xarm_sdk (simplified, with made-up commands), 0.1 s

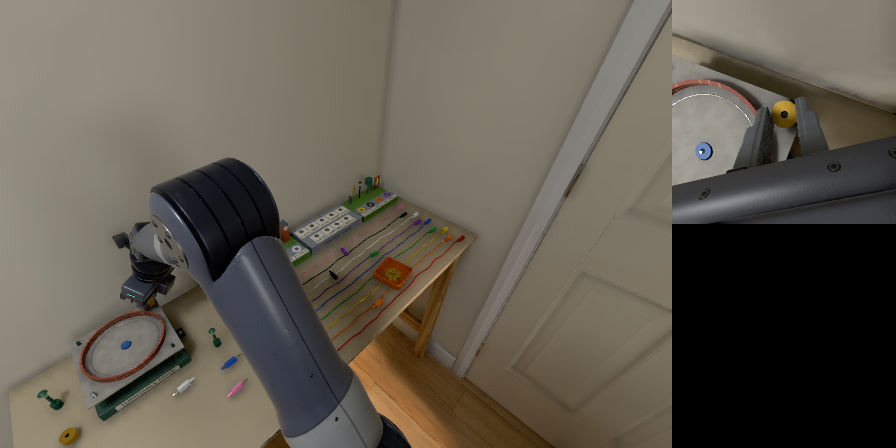R 617 134 869, 38 29 -88, 62 -79 1, 24. Base. Camera 5 97 1428, 59 -52 -62, -66 -75 0
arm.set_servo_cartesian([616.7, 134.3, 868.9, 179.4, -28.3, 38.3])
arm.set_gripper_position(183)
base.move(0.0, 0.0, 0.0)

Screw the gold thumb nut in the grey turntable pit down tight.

arm.set_servo_cartesian([616.7, 136.0, 868.4, 180.1, -28.5, 20.5])
arm.set_gripper_position(104)
base.move(0.0, 0.2, 0.0)
